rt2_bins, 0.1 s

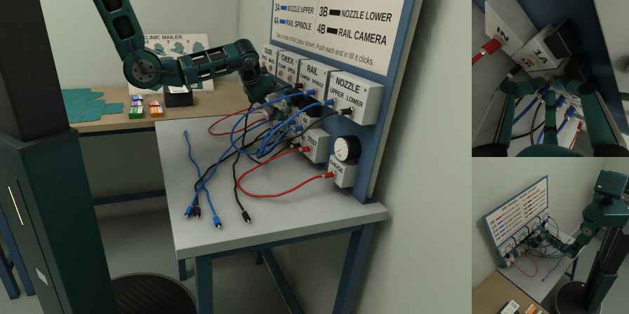R 505 -283 119, 48 -54 -69, -41 -84 37, 15, tips 0 -18 151, 11 6 150, -14 8 151. Base. Camera -360 -697 444, 73 50 -46, 57 -82 2

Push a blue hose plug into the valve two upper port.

0 127 129 128 126 127 128 207 128 130 128 128 128 128 129 127 128 128 128 128
